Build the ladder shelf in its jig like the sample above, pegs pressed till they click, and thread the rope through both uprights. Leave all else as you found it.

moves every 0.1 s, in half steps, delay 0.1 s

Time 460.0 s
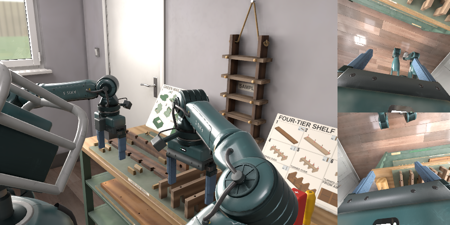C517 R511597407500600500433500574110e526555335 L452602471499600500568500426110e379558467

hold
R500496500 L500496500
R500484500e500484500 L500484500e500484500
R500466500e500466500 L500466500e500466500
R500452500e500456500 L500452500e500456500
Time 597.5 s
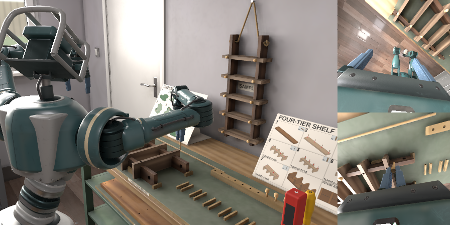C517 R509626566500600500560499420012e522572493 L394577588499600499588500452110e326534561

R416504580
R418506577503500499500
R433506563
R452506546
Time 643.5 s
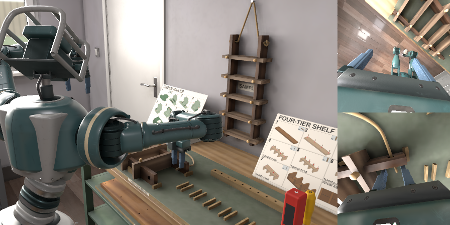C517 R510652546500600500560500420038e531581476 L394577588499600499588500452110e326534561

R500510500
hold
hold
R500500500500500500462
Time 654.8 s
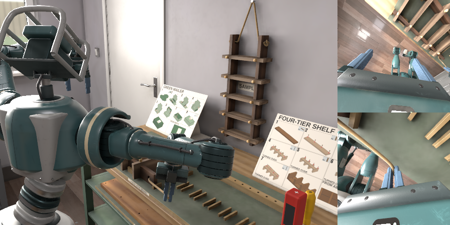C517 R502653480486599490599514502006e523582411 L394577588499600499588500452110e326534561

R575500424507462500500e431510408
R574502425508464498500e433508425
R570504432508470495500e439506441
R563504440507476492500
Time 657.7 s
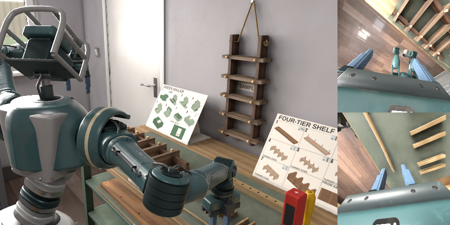C517 R539655445500600501589500546040e496583385 L394577588499600499588500452110e326534561

R494428503e492504498
R489410507e494502499
R481404512e497500498
R477410515e503500502
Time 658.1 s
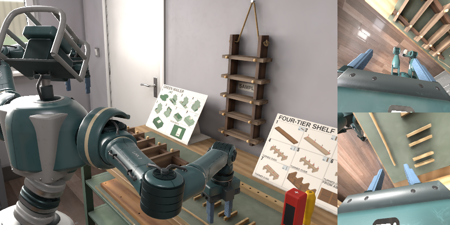C517 R537639446500600501589500545060e494583384 L394577588499600499588500452110e326533561

R478428513497500501500e508496502
R485448510e510484503
R492474505
hold
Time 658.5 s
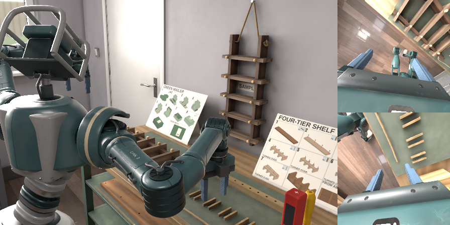C517 R533625449500600500589500545060e496582385 L394577588499600499588500452110e326534561

hold
R500500500
hold
hold
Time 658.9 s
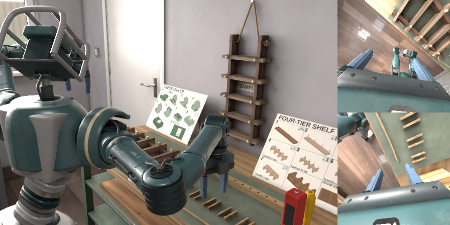C517 R533624449500600500589500545060e496582385 L394577588499600499588500452110e326534561

hold
hold
hold
hold
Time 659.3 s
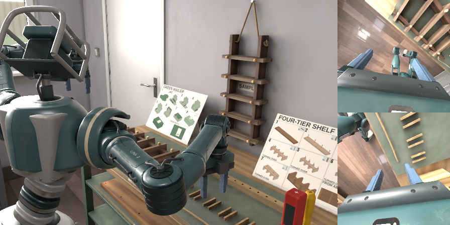C517 R533624449500600500589500545060e496582385 L394577588499600499588500452110e326534561

hold
hold
hold
hold
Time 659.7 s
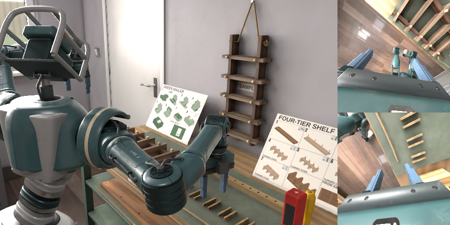C517 R533624449500600500589500545060e496582385 L394577588499600499588500452110e326534561

done
